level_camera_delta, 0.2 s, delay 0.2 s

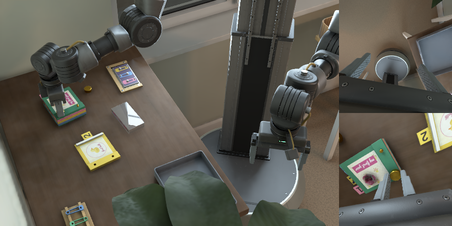R -357 1121 1092, 0 100 0, 31 0 -95, 24. L 265 1002 786, 0 100 0, -98 0 19, 110. Base. Camera 1181, -1 72 69, 100 1 0

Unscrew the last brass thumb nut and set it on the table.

R500505500500500500490 L500500500 B500500500
